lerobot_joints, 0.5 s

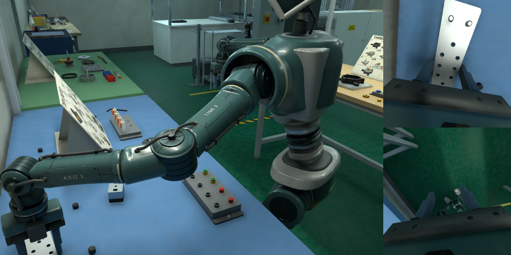R joints 86 54 -89 83 -92 88 -121, 523 -338 107, 1 1 -100, -50 -87 -1, 58. L joints -19 74 23 54 75 -84 -57, 256 740 15, 0 1 -100, -28 -96 -1, 56. Torso joints 423. Base. Camera -315 909 556, 58 -70 -42, -77 -64 1
{"right_j1.pos": 86.3, "right_j2.pos": 53.6, "right_j3.pos": -88.7, "right_j4.pos": 82.6, "right_j5.pos": -91.8, "right_j6.pos": 87.6, "right_j7.pos": -121.1, "right_grip.pos": 53, "left_j1.pos": -18.7, "left_j2.pos": 74.1, "left_j3.pos": 22.8, "left_j4.pos": 54.3, "left_j5.pos": 75.5, "left_j6.pos": -83.6, "left_j7.pos": -57.0, "left_grip.pos": 51, "t1.pos": 423.3, "forward.pos": 0.0, "left.pos": 0.0, "turn_left.pos": 0.0}

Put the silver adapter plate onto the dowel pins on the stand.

{"right_j1.pos": 86.3, "right_j2.pos": 53.7, "right_j3.pos": -88.7, "right_j4.pos": 82.6, "right_j5.pos": -91.8, "right_j6.pos": 87.6, "right_j7.pos": -121.2, "right_grip.pos": 53, "left_j1.pos": -18.7, "left_j2.pos": 74.3, "left_j3.pos": 22.8, "left_j4.pos": 54.3, "left_j5.pos": 75.5, "left_j6.pos": -83.8, "left_j7.pos": -57.0, "left_grip.pos": 42, "t1.pos": 423.3, "forward.pos": 0.0, "left.pos": 0.0, "turn_left.pos": 0.0}
